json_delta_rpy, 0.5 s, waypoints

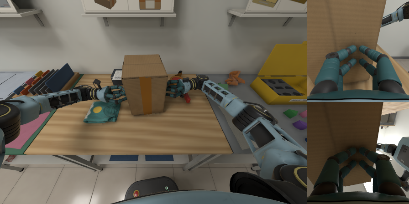R 530 -143 136, -16 99 0, -99 -16 0, 5, tips 19 -11 132, 19 10 131, -19 11 131, -19 -11 132. L 531 78 136, -18 -98 1, -98 18 0, 5, tips 19 10 131, 19 -11 131, -19 -11 131, -19 10 131. Base. Head -9 49. Camera 132 -12 514, 65 -10 -75, -15 -99 0

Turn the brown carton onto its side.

{"right": {"position": {"x": -1.2, "y": -10.9, "z": 2.7}, "rotation": {"roll": 0.0, "pitch": 0.1, "yaw": 0.1}, "grip": 0.04, "thumb": {"thumb_x": 0.0, "thumb_y": 0.2, "thumb_z": -0.4}, "index": {"index_x": 0.0, "index_y": -0.1, "index_z": 0.0}, "middle": {"middle_x": 0.0, "middle_y": 0.4, "middle_z": -0.8}, "ring": {"ring_x": 0.0, "ring_y": -2.2, "ring_z": 0.4}}, "left": {"position": {"x": -0.5, "y": 11.0, "z": 3.5}, "rotation": {"roll": -0.1, "pitch": -0.1, "yaw": -0.3}, "grip": 0.06, "thumb": {"thumb_x": 0.0, "thumb_y": 0.2, "thumb_z": 0.1}, "index": {"index_x": 0.0, "index_y": -1.0, "index_z": 0.0}, "middle": {"middle_x": 0.0, "middle_y": -1.5, "middle_z": 0.6}, "ring": {"ring_x": 0.0, "ring_y": -0.1, "ring_z": 0.5}}, "base": {"forward": 0.1, "left": 0.0, "turn_left": 0.0}}
